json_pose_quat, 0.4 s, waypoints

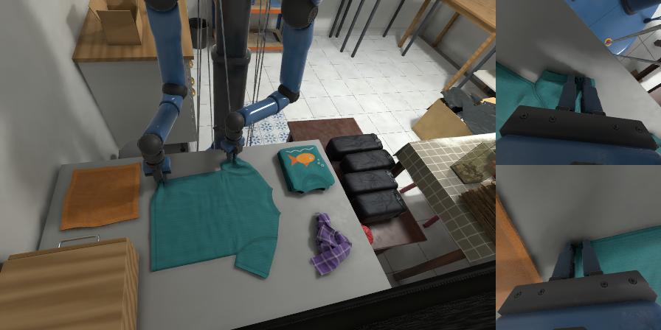R 405 -228 14, 0 -1 -100, -27 96 -1, 19. L 255 47 15, 0 0 -100, -72 70 0, 15. Base. Camera 933 63 900, -59 5 -81, -5 99 10
{"right": {"position": [0.405, -0.228, 0.014], "rotation": [0.001, -0.134, 0.991, -0.003], "gripper": 0.019}, "left": {"position": [0.255, 0.047, 0.015], "rotation": [0.001, -0.389, 0.921, -0.001], "gripper": 0.015}, "base": [0.000, 0.000, 0.000]}

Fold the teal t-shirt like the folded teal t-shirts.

{"right": {"position": [0.403, -0.222, 0.012], "rotation": [0.002, -0.135, 0.991, 0.001], "gripper": 0.005}, "left": {"position": [0.254, 0.047, 0.013], "rotation": [0.003, -0.385, 0.923, 0.000], "gripper": 0.001}, "base": [-0.001, 0.000, 0.000]}
